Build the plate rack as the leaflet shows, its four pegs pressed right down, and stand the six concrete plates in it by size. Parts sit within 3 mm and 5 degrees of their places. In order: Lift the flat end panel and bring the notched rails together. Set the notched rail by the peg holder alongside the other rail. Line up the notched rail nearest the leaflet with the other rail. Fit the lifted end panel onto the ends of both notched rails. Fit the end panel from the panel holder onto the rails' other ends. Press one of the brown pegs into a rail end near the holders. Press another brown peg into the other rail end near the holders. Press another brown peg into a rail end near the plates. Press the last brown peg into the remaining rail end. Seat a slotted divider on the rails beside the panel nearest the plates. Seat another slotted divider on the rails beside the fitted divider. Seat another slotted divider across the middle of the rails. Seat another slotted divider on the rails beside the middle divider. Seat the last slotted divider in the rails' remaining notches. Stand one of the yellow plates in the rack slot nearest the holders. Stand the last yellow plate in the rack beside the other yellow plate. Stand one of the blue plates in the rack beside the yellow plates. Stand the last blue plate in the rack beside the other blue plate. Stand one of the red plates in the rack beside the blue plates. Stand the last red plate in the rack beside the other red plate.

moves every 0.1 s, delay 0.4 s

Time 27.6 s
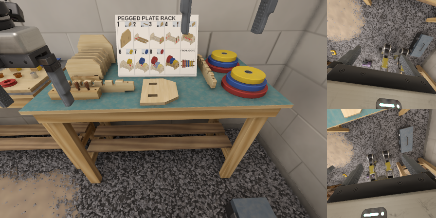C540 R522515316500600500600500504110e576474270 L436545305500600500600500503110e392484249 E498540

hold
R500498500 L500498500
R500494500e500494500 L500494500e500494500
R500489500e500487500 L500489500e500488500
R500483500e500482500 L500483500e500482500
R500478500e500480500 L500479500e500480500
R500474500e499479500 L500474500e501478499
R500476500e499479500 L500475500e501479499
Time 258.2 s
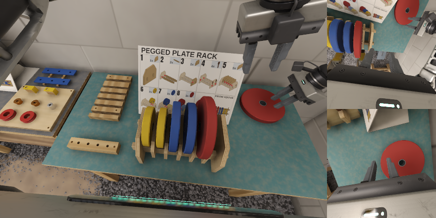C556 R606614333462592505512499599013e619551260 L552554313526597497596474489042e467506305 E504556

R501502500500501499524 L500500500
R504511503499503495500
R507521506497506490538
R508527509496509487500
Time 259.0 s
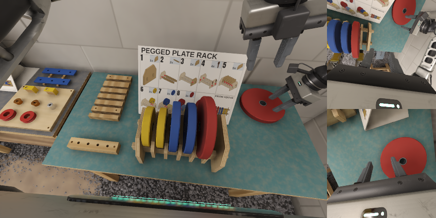C556 R609622335473596504520502598053e616553263 L553553313526596497596473489042e467506304 E504556

R507519506498506490500
R504510503499503494500
R501503501
hold
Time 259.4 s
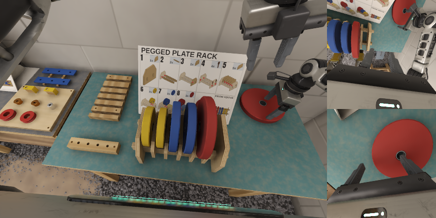C556 R613635339496600500535501593100e610557270 L553553313526596497596473489042e467506304 E504556

hold
hold
R500512500500501500500
R499524500
R499526501
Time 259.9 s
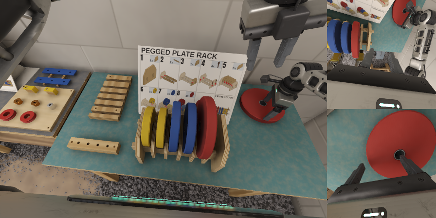C556 R614637340500600500537500593100e608558272 L553553313526596497596473489042e467506305 E504556

R500521501
R500512500
R500504500
hold
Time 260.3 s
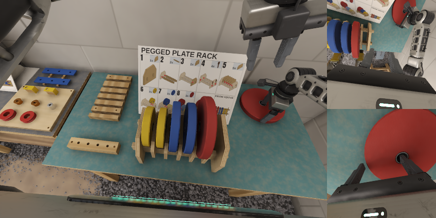C556 R613646340500600500538500593100e604562274 L553553313526596497596473489042e467506304 E504556

hold
R500500500500500500460
R500500500500500500460
R500500500500500500460
R500500500500500500490
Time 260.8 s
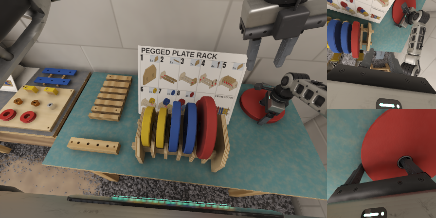C556 R613648340500600500538500593100e602563276 L553553313526596497596473489042e467506304 E504556

R500500500500500500490
R500500500500500500490
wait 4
R500490500 L504496502500500499500
R500479500 L507492503500500497500
R499465501501500503500 L507490502500500497500
R495456503505500505500e524480484 L504491501500500497500
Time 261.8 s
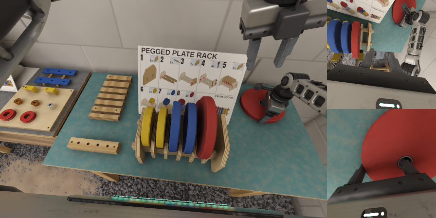C556 R613648340500600500537500593089e602563275 L553553313526596497596473489042e467506304 E504556

R492444501508498510500 L502494500
R488441497508497515500
R487441496509497517500
R485443494508497517500
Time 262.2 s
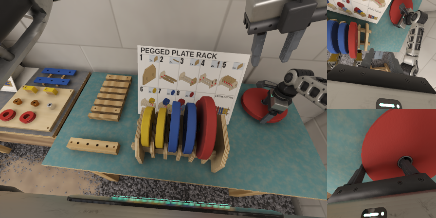C556 R612638339495600498537504593089e607559272 L556550314530595496595470489042e468506303 E504556

R485444495509497518500
R483445494509497518500
R480450489509497518500
R476455486509497518500
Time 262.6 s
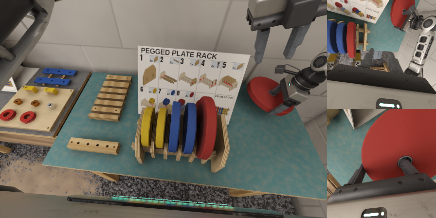C556 R606617335470595503531507595089e616552262 L556550314531595496595469489042e468506303 E504556

R472461481509497518500
R468465478509497518500e513485469
R464470474509497519500e512482468
R462473472509497519500
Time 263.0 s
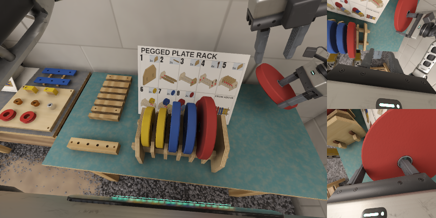C556 R599601331447585507526508596089e622548253 L556550314531595496595469489042e468506303 E504556

R461475471509497519500
R461475471509497519500
R462477470509497518500
R465478472508497517500
